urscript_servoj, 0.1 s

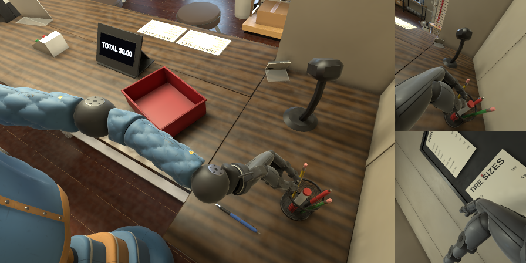R joints 6 30 23 143 -146 46 -96, 452 -326 398, 75 66 3, 61 -70 37, 96, tips 17 -13 122, 29 106 123, 6 107 125, -18 107 121. L joints 74 -7 -78 45 12 -63 156, 740 -34 149, 72 -48 -50, -45 -87 20, 0, tips 15 -35 123, 24 -54 125, 6 -44 66, -13 -40 58. Torso joints 528. Camera 512 -191 642, 8 59 -81, 97 -23 -7
servoj([0.1133, 0.5266, 0.4069, 2.4882, -2.5520, 0.8010, -1.6720]) # right
rq_move(0) # right
set_thumb([0.017, -0.013, 0.122]) # right
set_index([0.029, 0.106, 0.123]) # right
set_middle([0.006, 0.107, 0.125]) # right
set_ring([-0.018, 0.107, 0.121]) # right
servoj([1.2952, -0.1220, -1.3645, 0.7824, 0.2125, -1.1033, 2.7269]) # left
rq_move(255) # left
set_thumb([0.015, -0.035, 0.123]) # left
set_index([0.024, -0.054, 0.125]) # left
set_middle([0.006, -0.044, 0.066]) # left
set_ring([-0.013, -0.040, 0.058]) # left
set_torso([0.528])

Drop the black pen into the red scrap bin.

servoj([0.1142, 0.5272, 0.4073, 2.4883, -2.5516, 0.8021, -1.6715]) # right
servoj([1.3645, -0.0706, -1.3959, 0.9051, 0.2968, -1.1915, 2.7261]) # left
set_thumb([0.020, -0.050, 0.119]) # left
set_index([0.023, -0.038, 0.118]) # left
set_middle([0.006, -0.044, 0.065]) # left
set_ring([-0.013, -0.041, 0.058]) # left
